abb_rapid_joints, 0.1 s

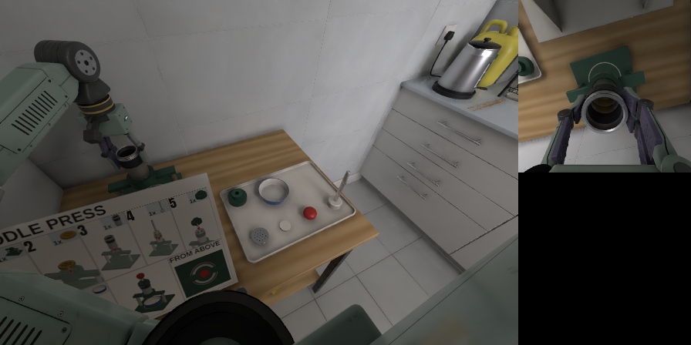R joints -56 102 76 88 78 104 163, 754 97 195, 0 0 -100, 31 95 0, 58. Torso joints 606. Base. Head -26 47. Camera 228 -36 575, 61 -31 -73, -45 -90 0
MoveAbsJ [-55.7,101.6,75.8,88.2,78.2,104.3,162.7], vmax, fine, tool0;
g_MoveTo 57.6;
Set_torso [605.9];
Set_base [0.0,0.0,0.0];
Set_head [-26.5,46.7];

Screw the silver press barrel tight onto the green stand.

MoveAbsJ [-55.5,101.6,75.8,87.9,78.2,104.4,163.2], vmax, fine, tool0;
g_MoveTo 69.8;
Set_base [-0.1,-0.1,0.0];
Set_head [-26.3,46.7];
